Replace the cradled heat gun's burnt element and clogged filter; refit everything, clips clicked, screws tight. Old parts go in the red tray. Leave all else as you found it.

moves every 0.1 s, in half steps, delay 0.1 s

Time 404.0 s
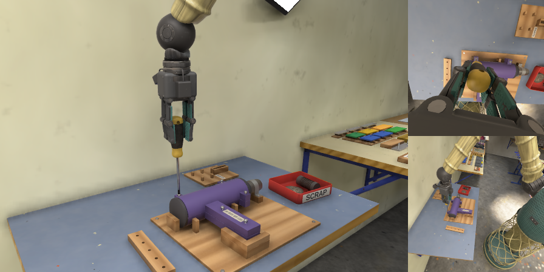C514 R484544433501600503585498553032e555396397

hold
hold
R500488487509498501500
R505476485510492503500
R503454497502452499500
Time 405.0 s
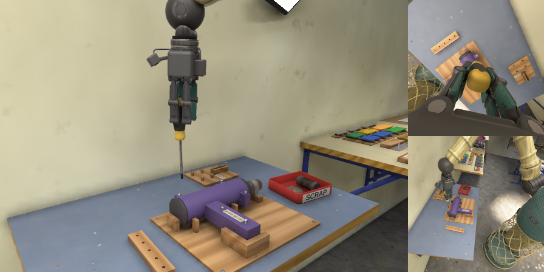C514 R488532432498600501504499600031e581398412

R539490478500388500500e594550573
R542498481498386501500
R541504483496386501500
R539502479496386499500e579568561
R536498476497386499500e566568553
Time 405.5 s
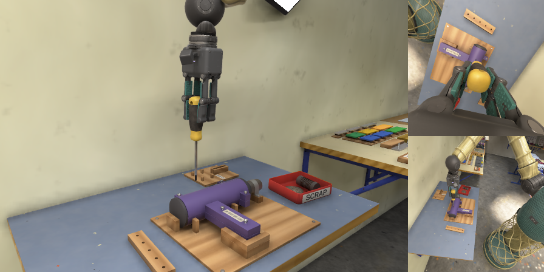C514 R499531427497600496415500552031e605413430

R535498475499386498500e554562544
R531500474499388498500e539556537
R525502474497388499500e529552532
R520502474497386497500e518546526
R517500475499388496500e509538520
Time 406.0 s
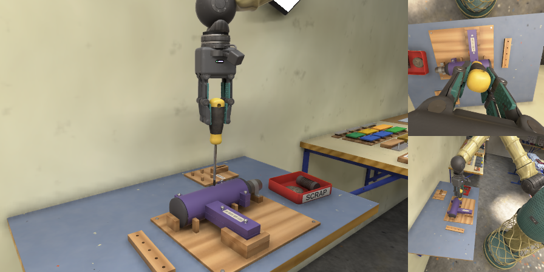C514 R507531421503600495413500451031e615428440

R511498477499396498500e504528516
R504498482499408498500e498522513
R502500487499428498500
R499500492500448500500
R499502496500472500500
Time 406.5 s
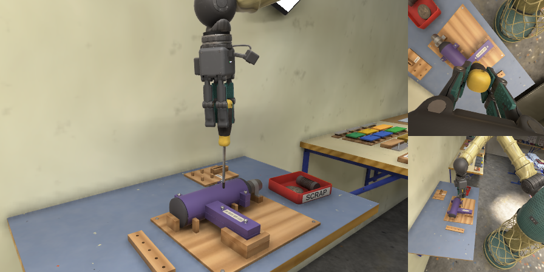C514 R508531417507600498471500404031e615433443

R499506498
R499508498
R499508498
R500506500
R500504500
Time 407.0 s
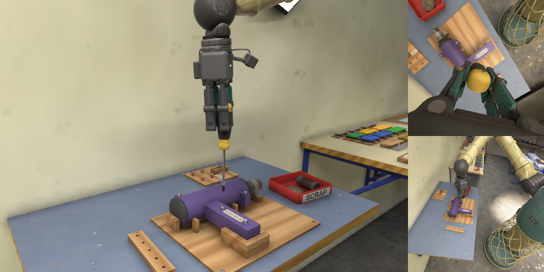C514 R508533417507600499474501403031e614434443

R499504498
hold
hold
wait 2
R504516505
R507534508
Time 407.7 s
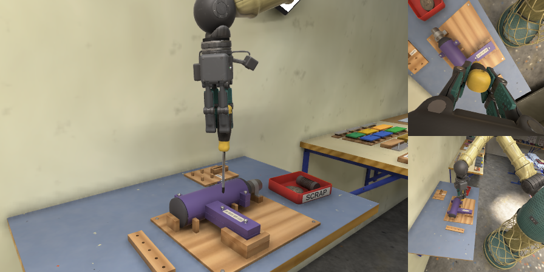C514 R508534417507600499474501403031e613434443

R506538506
R501532504e492514507
R500522500e494512506
R499518498e493506505
R499514498e492504503
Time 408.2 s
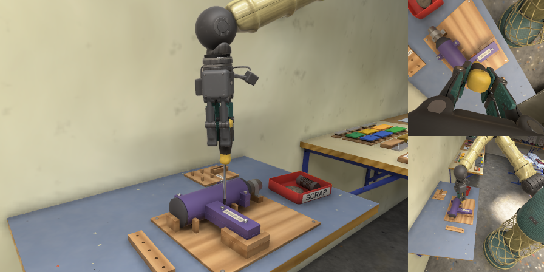C514 R509543418507600498474500403031e612437445

R499510498
R499506498
hold
hold
R502494499
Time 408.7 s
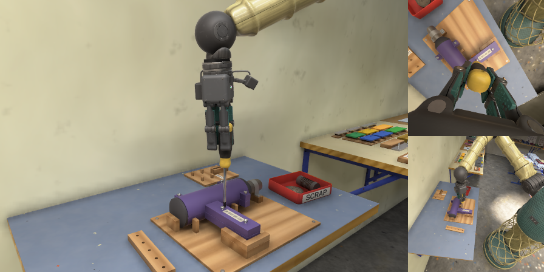C514 R509544418508600499474501403031e611437445

R499484498
R493484492
R487490488
R490496491
R496500495
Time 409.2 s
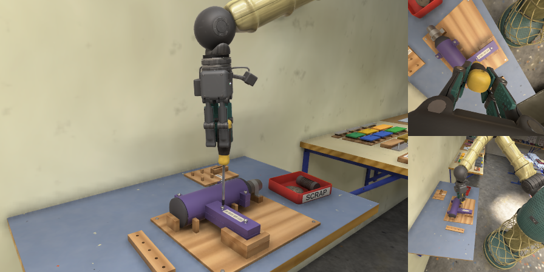C514 R507542417507600499474501403031e610435444

R500506500
R500508500
R499506498
hold
hold
